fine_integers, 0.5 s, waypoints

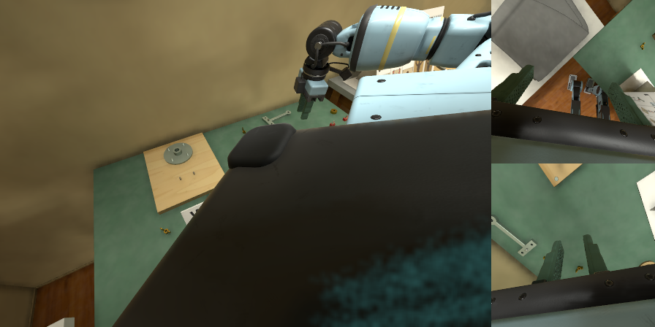R 233 -608 164, 0 1 -100, -56 83 0, 31. L 303 222 381, 25 1 -97, 0 -100 -1, 110. Base. Head -62 52. Camera 161 -66 538, 29 -54 -79, -88 -47 0
23273,-60777,16445,-9232,29968,87,3050,30265,22218,38075,-31109,12,-3948,11000,0,0,0,-10818,9067

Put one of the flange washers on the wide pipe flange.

13350,-67615,15734,59,31372,79,2751,30275,22198,38066,-31103,13,-3946,11000,-9,4,1,-10815,9067
